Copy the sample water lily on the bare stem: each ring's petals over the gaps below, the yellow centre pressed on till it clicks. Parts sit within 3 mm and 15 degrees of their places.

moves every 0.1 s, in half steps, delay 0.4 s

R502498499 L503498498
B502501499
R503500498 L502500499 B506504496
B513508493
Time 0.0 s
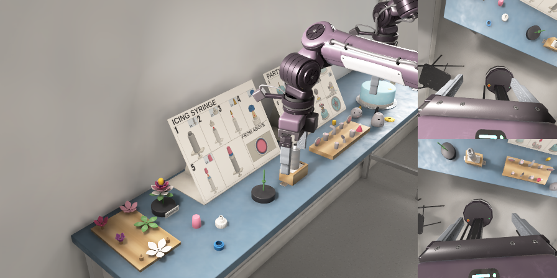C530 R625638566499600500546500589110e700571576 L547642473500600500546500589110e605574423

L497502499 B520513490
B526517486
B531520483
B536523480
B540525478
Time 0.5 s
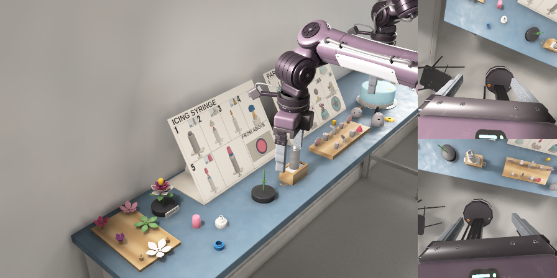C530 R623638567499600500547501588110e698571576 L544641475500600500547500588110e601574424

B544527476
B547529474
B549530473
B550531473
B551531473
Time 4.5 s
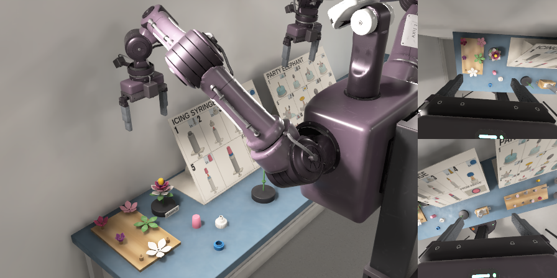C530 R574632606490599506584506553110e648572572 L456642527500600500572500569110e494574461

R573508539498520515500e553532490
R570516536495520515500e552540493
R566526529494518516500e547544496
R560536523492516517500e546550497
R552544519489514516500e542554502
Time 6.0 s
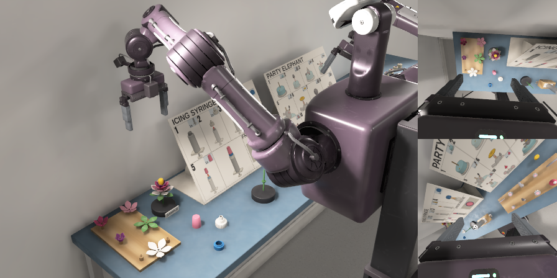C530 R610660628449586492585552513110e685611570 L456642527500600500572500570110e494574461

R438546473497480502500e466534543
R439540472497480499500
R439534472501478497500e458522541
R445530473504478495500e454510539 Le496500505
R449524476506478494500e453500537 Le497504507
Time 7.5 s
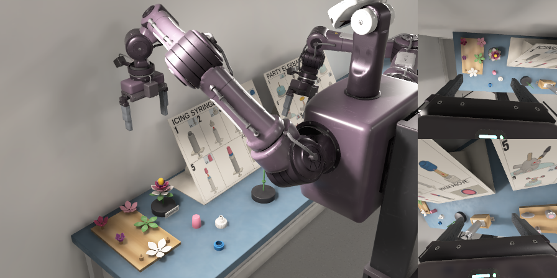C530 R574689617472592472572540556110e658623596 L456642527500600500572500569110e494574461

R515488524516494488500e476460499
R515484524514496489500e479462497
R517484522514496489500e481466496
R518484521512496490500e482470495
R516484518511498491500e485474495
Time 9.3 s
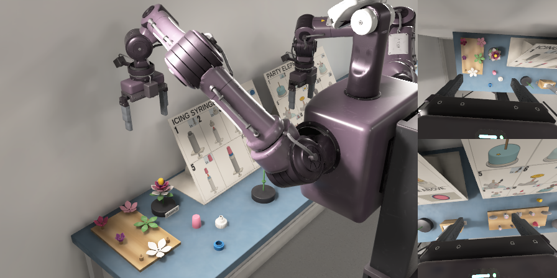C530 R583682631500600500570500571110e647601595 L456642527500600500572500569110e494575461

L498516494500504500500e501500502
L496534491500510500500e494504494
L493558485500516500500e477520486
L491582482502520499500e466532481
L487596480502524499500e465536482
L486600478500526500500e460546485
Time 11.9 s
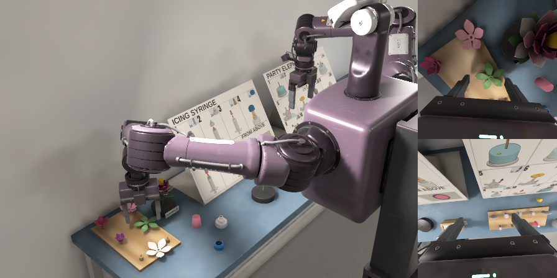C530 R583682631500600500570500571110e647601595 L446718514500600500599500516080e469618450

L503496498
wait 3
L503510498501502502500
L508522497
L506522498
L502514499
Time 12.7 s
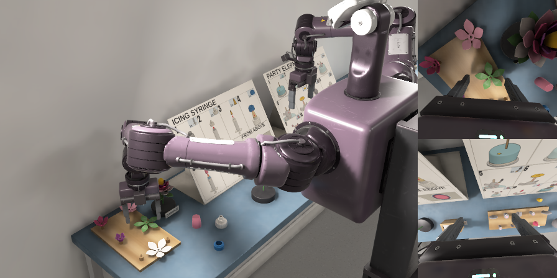C530 R583682631500600500570500571110e647601595 L447718514500600500599500516080e469618450

L501508497
hold
L502500499
hold
hold
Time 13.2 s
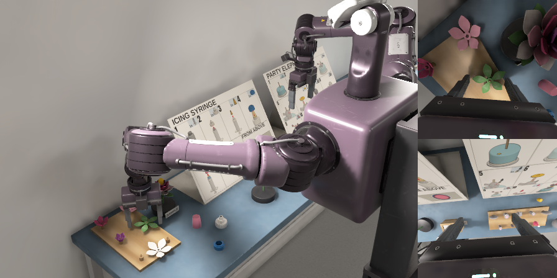C530 R583682631500600500570500571110e647601595 L447722514500600500599500515080e469620451

hold
L502498499500500500484
hold
hold
L501498497
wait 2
L502490499
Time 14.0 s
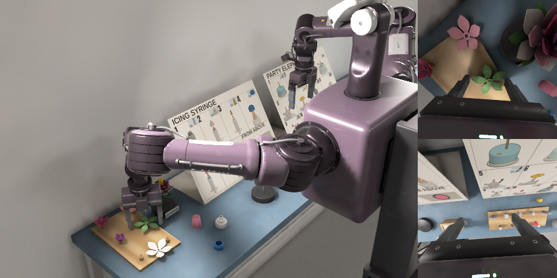C530 R583682631500600500570500571110e647601595 L447723514500600500599500515078e469620451

L502474499500500500497
L503452498
L509430499
L520414506e507464496
L539412513e508462502
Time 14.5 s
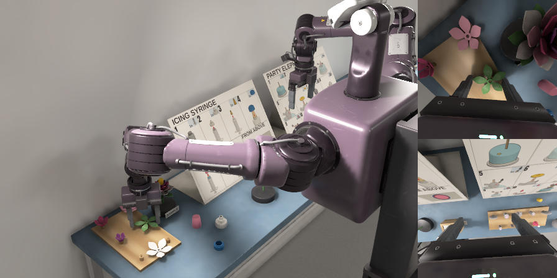C530 R583682631500600500570500571110e647601595 L447721515500600500599500515066e469620451

L560428523e506470510
L580452532e505476523
R502498499 L590474537e508470535
L596488538e508474542
L598494537e506486546
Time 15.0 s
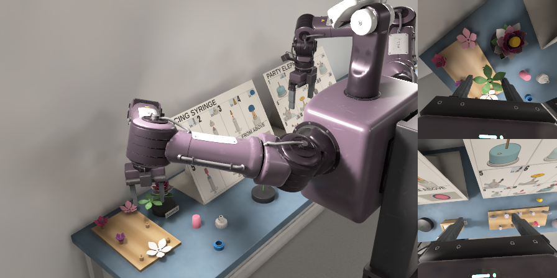C530 R583682631500600500570500571110e647601595 L454701517499600500599501515066e471612447

L598496537501498497500e505492549
L598496537e512482556
L596496538e519474564
L596494538e519482566
L596494538e520492568
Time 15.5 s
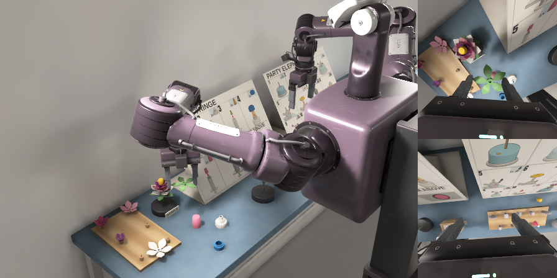C530 R583682631500600500570500571110e647601595 L479696527499600500599501515066e473605455

L596496536e524496570
L596496536e529498572
L595494537
L595496537
L591500534500498500500
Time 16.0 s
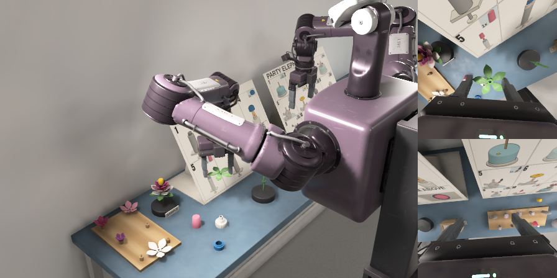C530 R583682631500600500570500571110e647601595 L506695538500600500599500516066e477601472

L582506531
L562512522502500499500e535506547
L535518511
L514516503
L504512500
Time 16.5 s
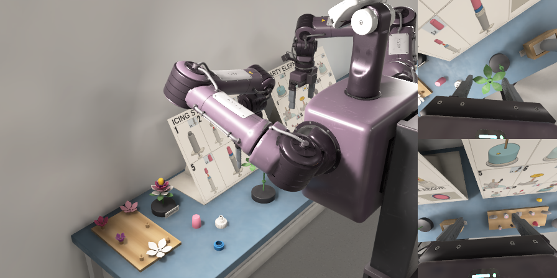C530 R583682631500600500570500571110e647601595 L532695549500600499599500517066e487601492

L501506497
L501502497
L501500497
hold
hold
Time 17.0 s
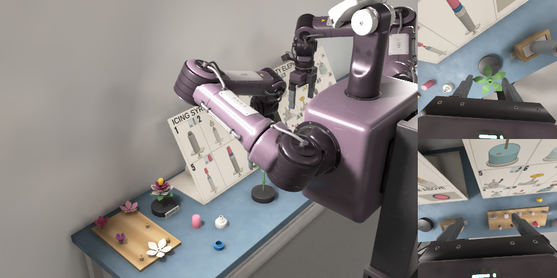C530 R583682631500600500570500571110e647601595 L539699552500600500599500517066e493603499

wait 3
L498500494
hold
hold
L499498498
hold
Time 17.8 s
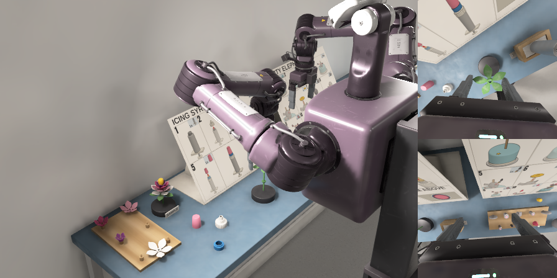C530 R583682631500600500570500571110e647601595 L539699552500600500599500517066e493603500

L501500497
L501508497500498500500
L500516500
L500518500
L501522497
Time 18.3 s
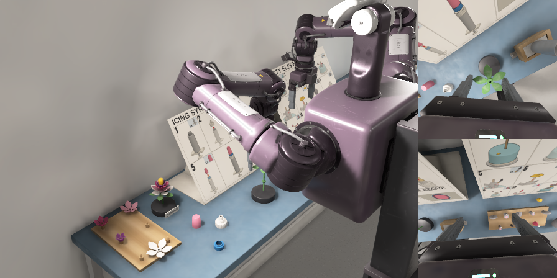C530 R583682631500600500570500571110e647601595 L539699551500600500599500517066e492603499

L500532496
L500540496
L499536498
L499528498
L501516497
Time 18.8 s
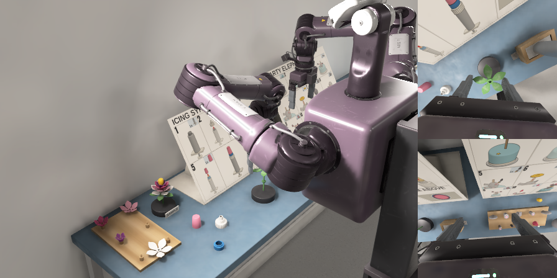C530 R583682631500600500570500571110e647601595 L539703552500600500598500518066e492606501

L500506496
hold
L501500497
hold
hold
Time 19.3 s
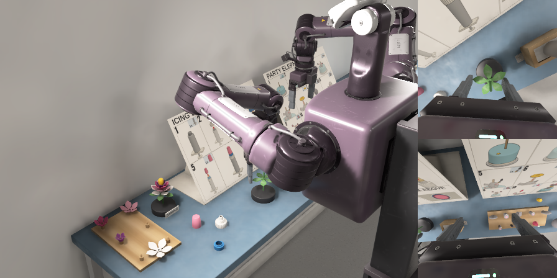C530 R583682631500600500570500571110e647601595 L539712552500600500598500518066e492611503

L501498497500500500508
hold
hold
hold
L499496498
L499482498
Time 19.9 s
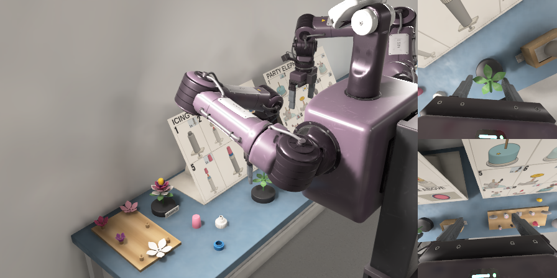C530 R583682631500600500570500571110e647601595 L539712552500600500598500518066e492611503

L500464496e503476493
L498440494e500462486
L491426489e494460475
L465440468500502500500e475468454
L437466446500504500500e459478432
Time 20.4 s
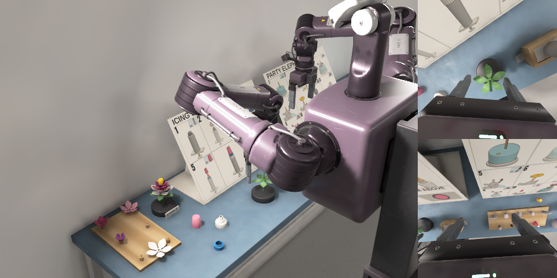C530 R583682631500600500570500571110e647601595 L539711552500600500598500518074e492611503

L422490434500506500500
L421506432500506500500
L421514432500506500500
L422516434e466504417
L424516433498504501500
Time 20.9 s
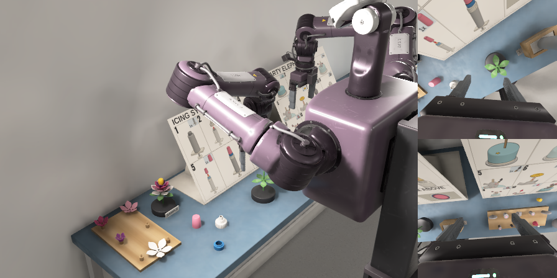C530 R583682631500600500570500571110e647601595 L531696546500600500599500516074e487601491

L422514431498506501500
L421514432500506500500
L421516432500506500500
L421516432501506502500e496518419
L421516432501506502500e501516421
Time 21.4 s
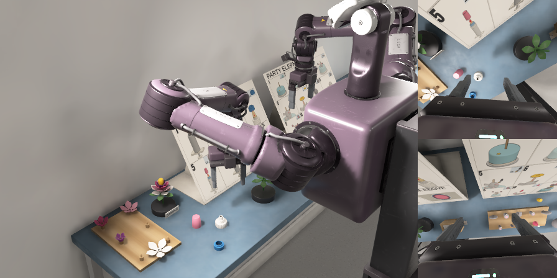C530 R583682631500600500570500571110e647601595 L509700528500600500599500511074e475603467

L422514434498506501500
L424514433498504501500
L422516431500504500500
L422518434501506502500
L431522440499506503500
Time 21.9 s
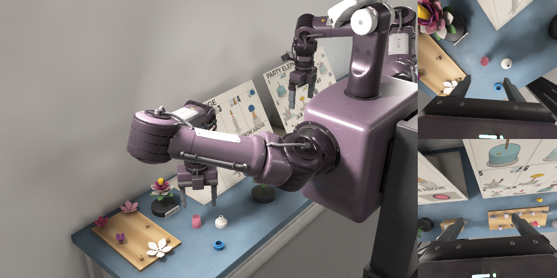C530 R583682631500600500570500571110e647601595 L487704510500600501600499505074e472608442

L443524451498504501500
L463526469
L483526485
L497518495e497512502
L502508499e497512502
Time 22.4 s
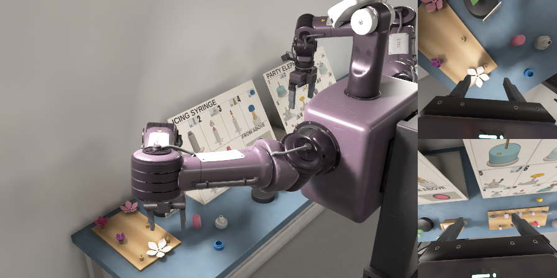C530 R583682631500600500570500571110e647601595 L466709492500600500600500500074e475617423

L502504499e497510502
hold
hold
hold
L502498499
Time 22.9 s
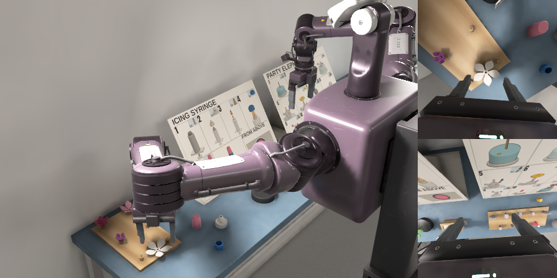C530 R583682631500600500570500571110e647601595 L460715488500600500600500499074e476621420

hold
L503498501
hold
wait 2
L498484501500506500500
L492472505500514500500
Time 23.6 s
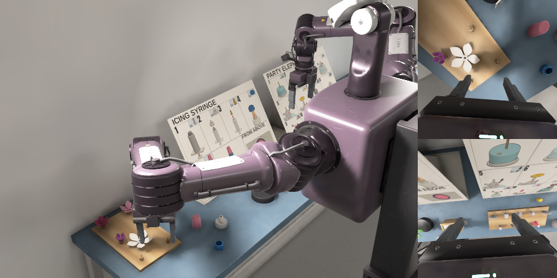C530 R583682631500600500570500571110e647601595 L460715488500600500600500499074e475621420

L481472512500522500500
L475480516500530500500
L471488518500534500500
L471494518501536502500
L471498518501534502500
L471502518500534500500
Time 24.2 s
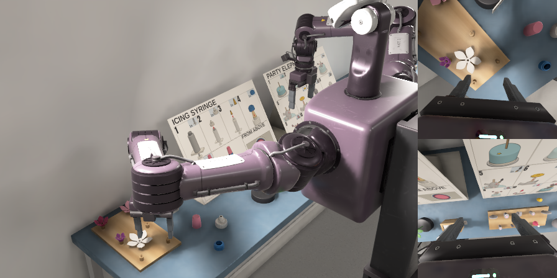C530 R583682631500600500570500571110e647601595 L458711490500600500599500489074e475620422

L471508518500534500500e490488540
L474512519501534502500e492490539
L478516514501526502500
L487522509500516500500
L494518502500508500500
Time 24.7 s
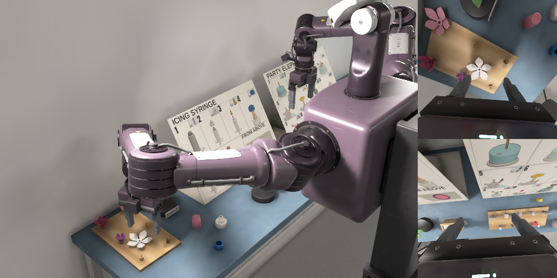C530 R583682631500600500570500571110e647601595 L449710495500600500590500457074e473617429

L499510498
hold
L503500498
hold
hold
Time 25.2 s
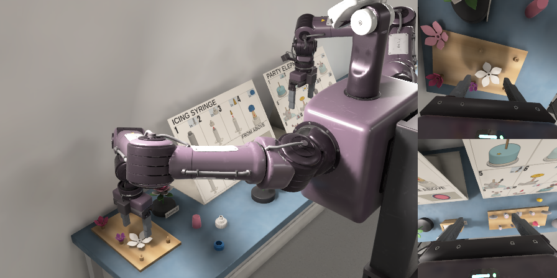C530 R583682631500600500570500571110e647601595 L444715499500600500579500439074e471617436

hold
L502510499500500500505
L502524499
L501532497e495522510
L501534497e494532506
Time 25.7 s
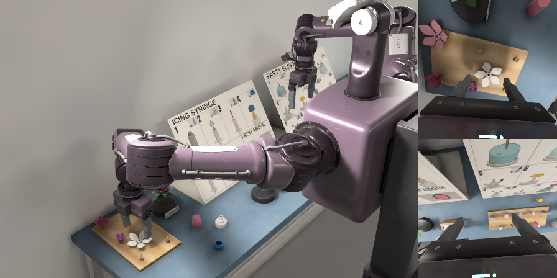C530 R583682631500600500570500571110e647601595 L444716499500600500580500439074e471617436

L501526497
L501514497
L502506499
hold
hold
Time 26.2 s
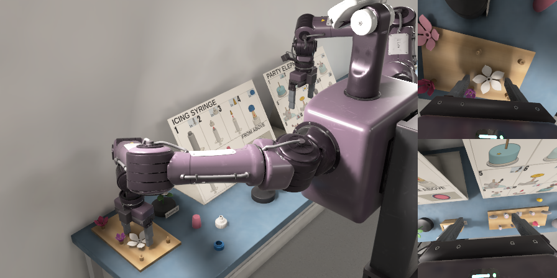C530 R583682631500600500570500571110e647601595 L444723499500600500579500439079e470622437

hold
L502498499500500500486
hold
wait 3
L501498497500500500495
L501490497
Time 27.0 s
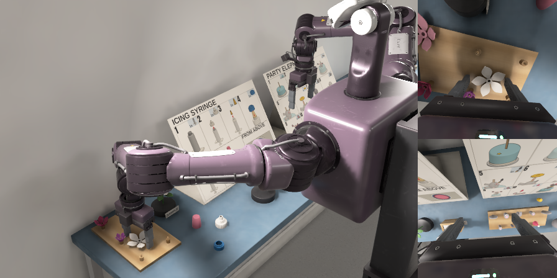C530 R583682631500600500570500571110e647601595 L444725499500600500579500439079e470623437

L502474499
L509452503
L520430509500498500500
L541428519
L568444535500496500500
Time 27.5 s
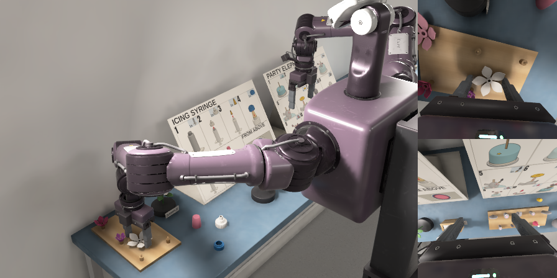C530 R583682631500600500570500571110e647601595 L444724499500600500580500439067e470622437

L584462546500494500500e498478530
L590474552
L593480552500496500500e496478550
L595484551499494498500e498472560
L593484549501494497500e502474565
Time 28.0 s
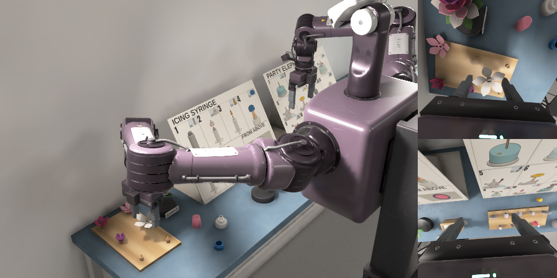C530 R583682631500600500570500571110e647601595 L453708504500600500581501441067e471618435

L593482552502494499500e505472568
L593482552e510468575
L593484549500496500500e513472575
L592484550500494500500e516484580
L593484552502494499500e520488580
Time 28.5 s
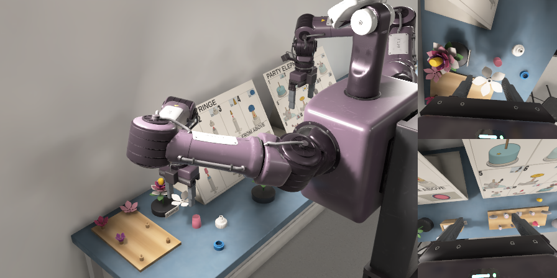C530 R583682631500600500570500571110e647601595 L478703518500600500584500445067e471611448

L593482552501494497500e530476580
L592482550501494497500e541472583
L591482549500496500500e543480582
L593484549500496500500e545492581
L588488548502494499500e546500575
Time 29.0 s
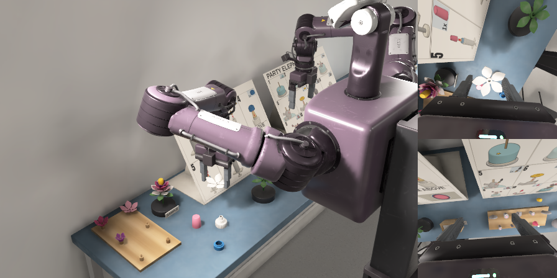C530 R583682631500600500570500571110e647601595 L504698533499600500586501450067e475604469

L580494544502494499500e546504568
L564502533
L539512520
L517516508
L504512500
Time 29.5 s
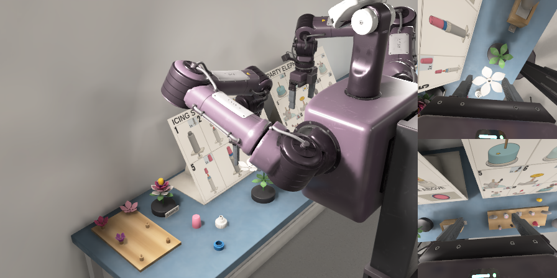C530 R583682631500600500570500571110e647601595 L529694547500600500589500454067e488600491

L501506497
L501504497
hold
hold
hold
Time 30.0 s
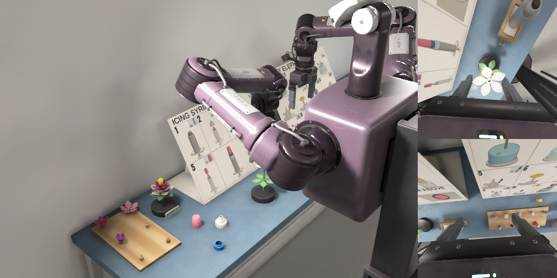C530 R583682631500600500570500571110e647601595 L539697553500600500589500455067e493602500

hold
hold
hold
L500498496
L498498494
hold
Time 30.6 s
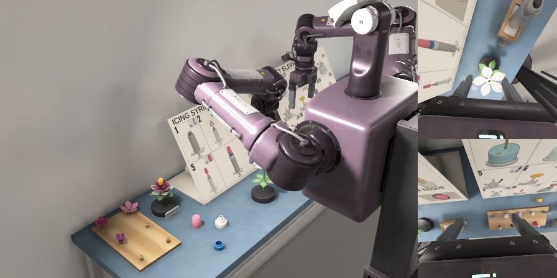C530 R583682631500600500570500571110e647601595 L539698553500600500589500455067e494602500

hold
hold
L501508497
L501518497
L501520497
L500518496
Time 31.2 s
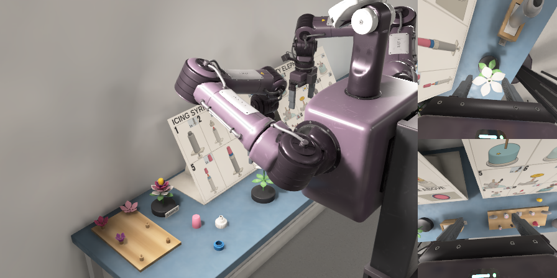C530 R583682631500600500570500571110e647601595 L539698553500600500589500455067e493602500

L500526496
L500534496
L499532498
L499526498
L500514496
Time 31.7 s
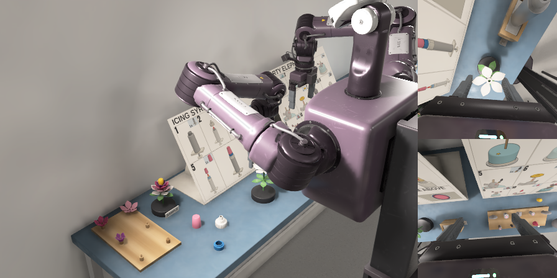C530 R583682631500600500570500571110e647601595 L539702553500600500589500455067e493605501

L500504496
hold
hold
L501500497500500500510
L501500497500500500509
